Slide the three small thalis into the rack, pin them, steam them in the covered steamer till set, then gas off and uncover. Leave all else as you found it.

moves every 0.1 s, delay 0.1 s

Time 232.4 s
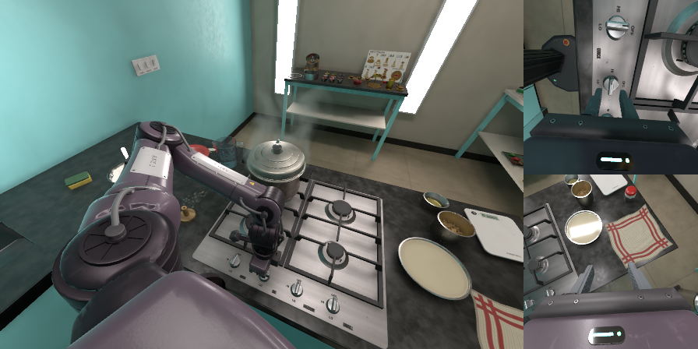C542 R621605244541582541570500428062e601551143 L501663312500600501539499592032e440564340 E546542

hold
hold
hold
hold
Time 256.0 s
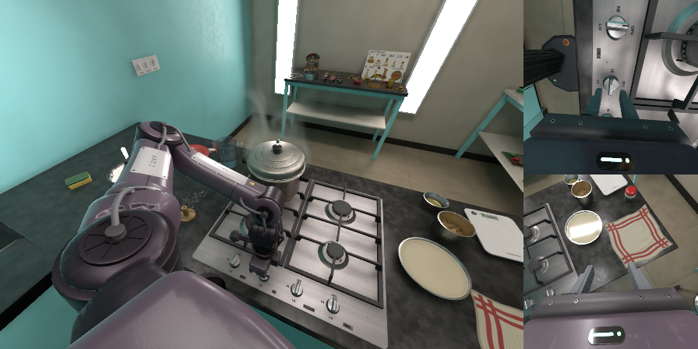C542 R621605244541582541570500428062e601551143 L501663312500600501539499592032e440564340 E546542

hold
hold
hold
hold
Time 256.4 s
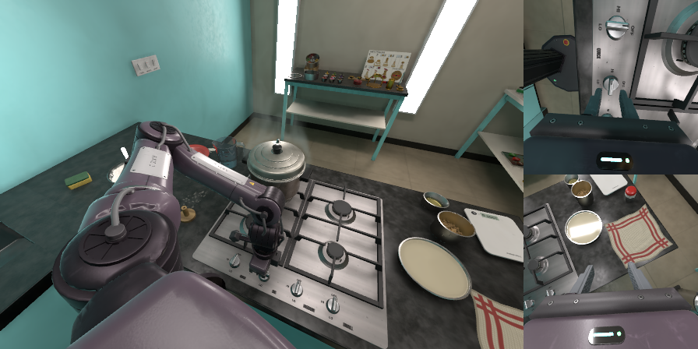C542 R621605244541582541570500428062e601551143 L501663312500600501539499592032e440564340 E546542

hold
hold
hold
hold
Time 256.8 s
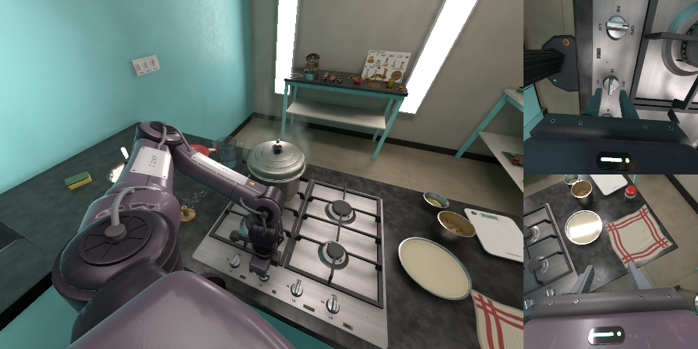C542 R621605244541582541570500428062e601551143 L501663312500600501539499592032e440564340 E546542

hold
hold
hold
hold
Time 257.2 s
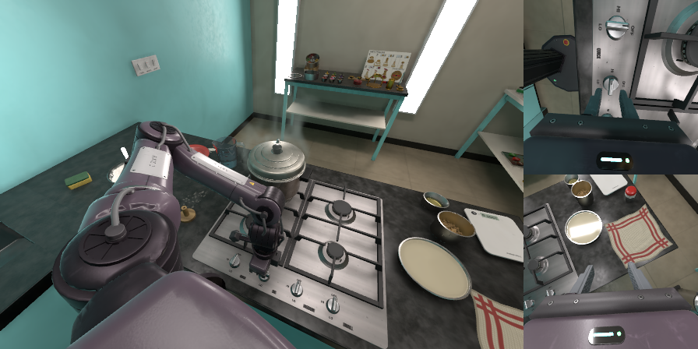C542 R621605244541582541570500428062e601551143 L501663312500600501539499592032e440564340 E546542

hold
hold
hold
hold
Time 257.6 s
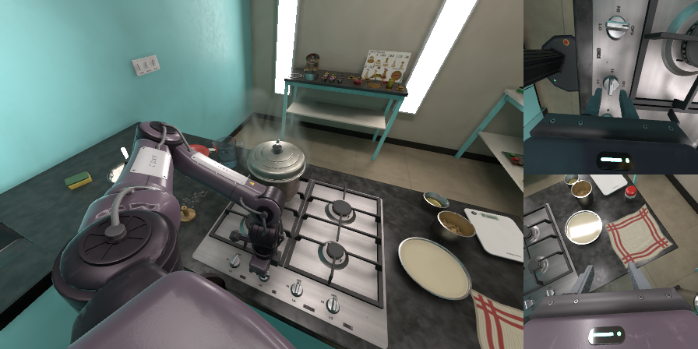C542 R621605244541582541570500428062e601551143 L501663312500600501539499592032e440564340 E546542

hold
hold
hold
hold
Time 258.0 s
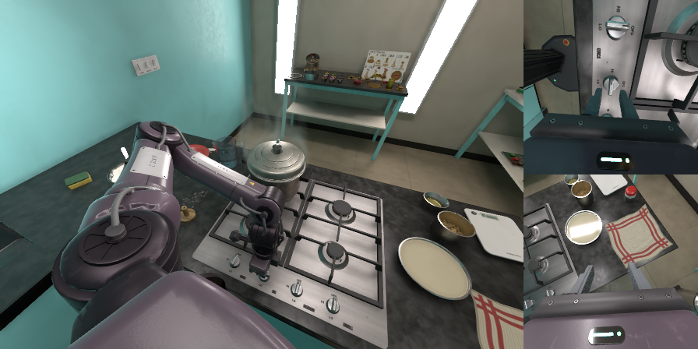C542 R621605244541582541570500428062e601551143 L501663312500600501539499592032e440564340 E546542

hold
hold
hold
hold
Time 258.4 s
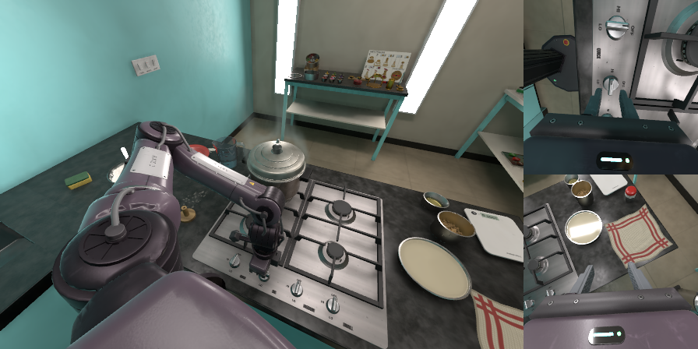C542 R621605244541582541570500428062e601551143 L501663312500600501539499592032e440564340 E546542

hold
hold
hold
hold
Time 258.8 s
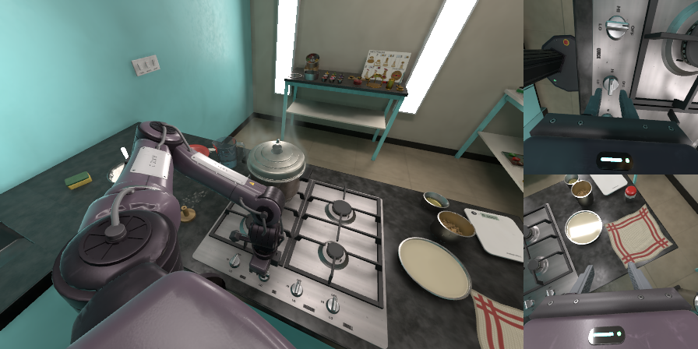C542 R621605244541582541570500428062e601551143 L501663312500600501539499592032e440564340 E546542

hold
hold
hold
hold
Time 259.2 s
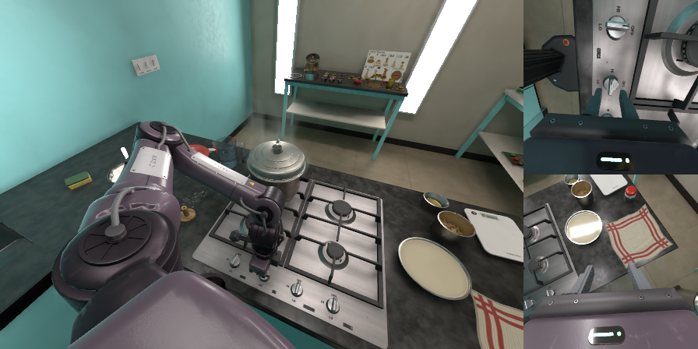C542 R621605244541582541570500428062e601551143 L501663312500600501539499592032e440564340 E546542

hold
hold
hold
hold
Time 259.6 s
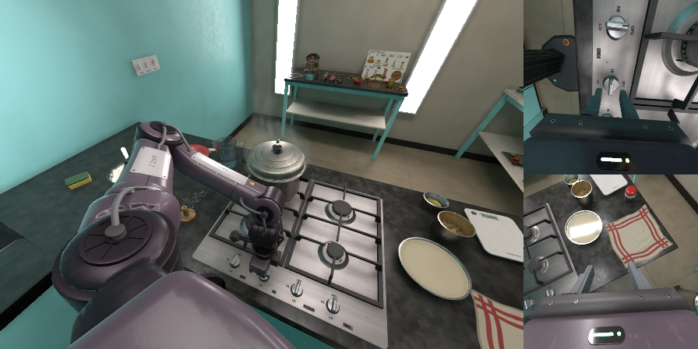C542 R621605244541582541570500428062e601551143 L501663312500600501539499592032e440564340 E546542

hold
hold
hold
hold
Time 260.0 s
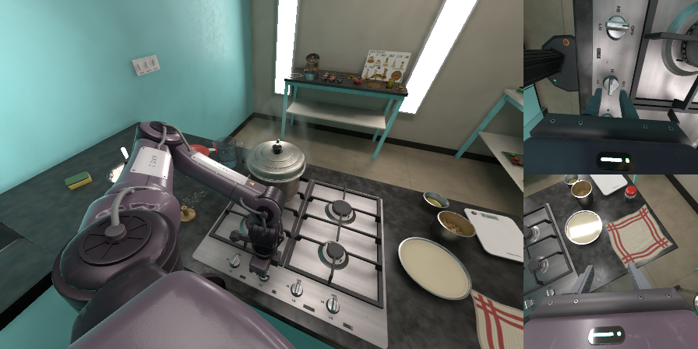C542 R621605244541582541570500428062e601551143 L501663312500600501539499592032e440564340 E546542

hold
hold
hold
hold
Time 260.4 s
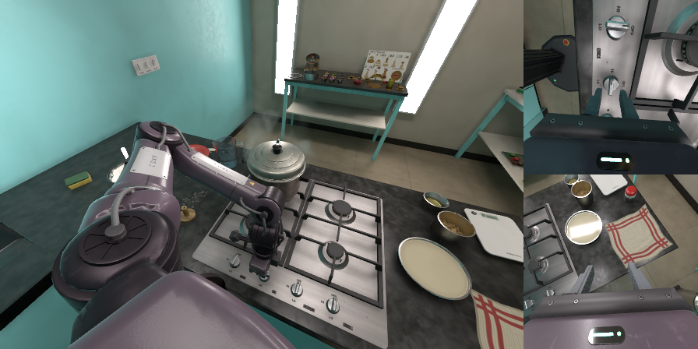C542 R621605244541582541570500428062e601551143 L501663312500600501539499592032e440564340 E546542

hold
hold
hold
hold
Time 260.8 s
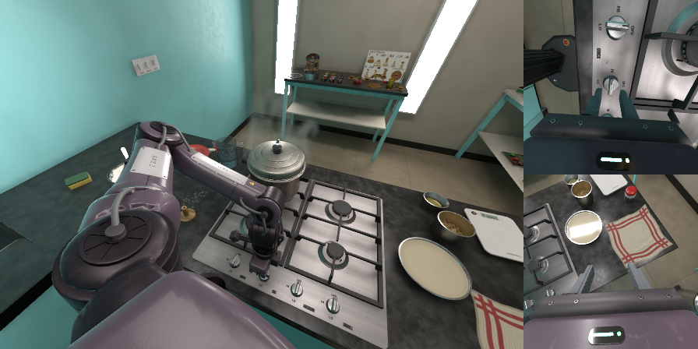C542 R621605244541582541570500428062e601551143 L501663312500600501539499592032e440564340 E546542

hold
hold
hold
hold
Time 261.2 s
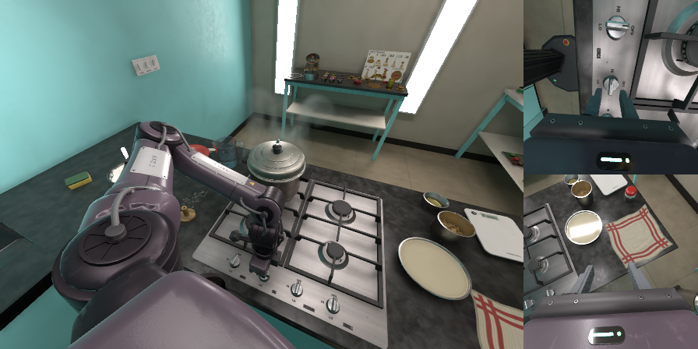C542 R621605244541582541570500428062e601551143 L501663312500600501539499592032e440564340 E546542

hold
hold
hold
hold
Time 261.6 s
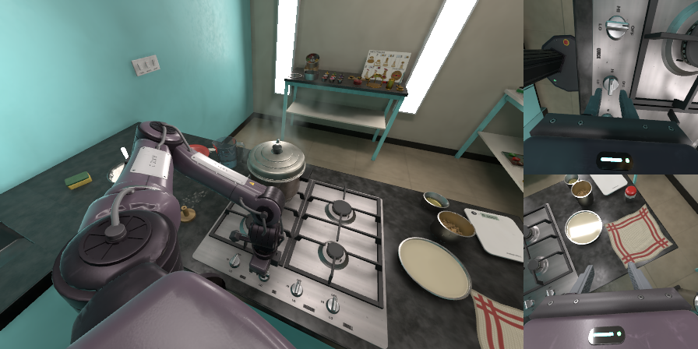C542 R621605244541582541570500428062e601551143 L501663312500600501539499592032e440564340 E546542

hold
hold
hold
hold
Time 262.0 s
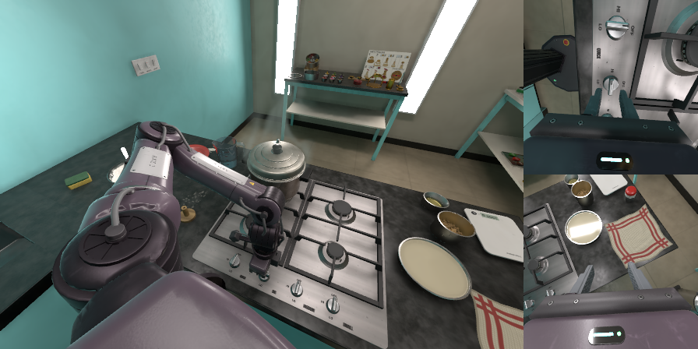C542 R621605244541582541570500428062e601551143 L501663312500600501539499592032e440564340 E546542

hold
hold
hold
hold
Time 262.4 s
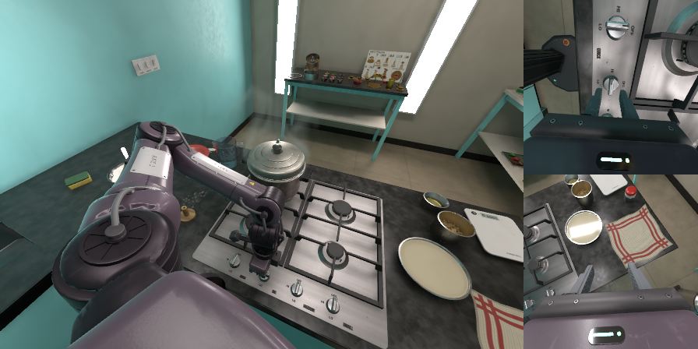C542 R621605244541582541570500428062e601551143 L501663312500600501539499592032e440564340 E546542

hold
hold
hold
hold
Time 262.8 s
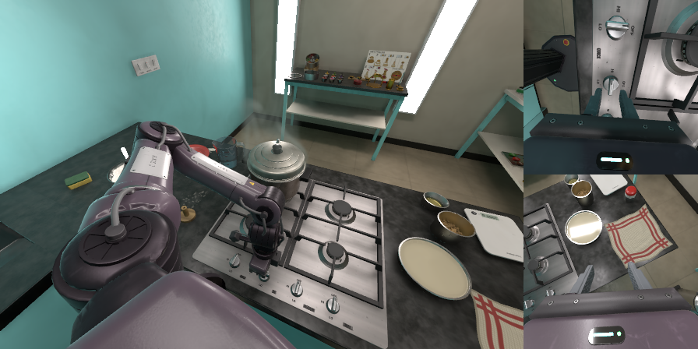C542 R621605244541582541570500428062e601551143 L501663312500600501539499592032e440564340 E546542

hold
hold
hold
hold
